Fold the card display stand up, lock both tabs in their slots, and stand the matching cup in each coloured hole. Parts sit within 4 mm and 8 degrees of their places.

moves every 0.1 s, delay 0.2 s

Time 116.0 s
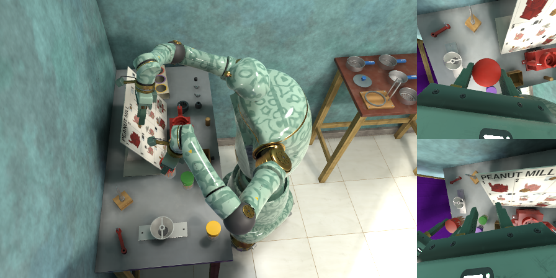C554 R443731438479593468473526593040e470716517 L467749400468594512533500594056e527715337

B500500472
B500500464
B500500455
B500499449
B501499442
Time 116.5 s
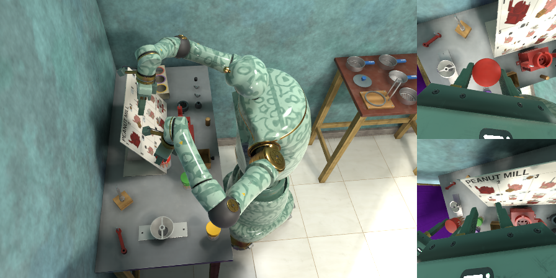C554 R441731452476593471483526595040e475716526 L461749411469594515542499591056e516715342

B501500437
B500500431
B500499428
L501499500500500501500 B500499424
B500500421
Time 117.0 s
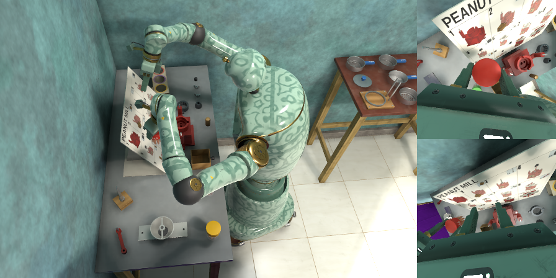C554 R442732485470593477506526596040e491716548 L452749441474594522562499578056e490715359

B500500418
B501499417
B501499417
B500499417
B500500419
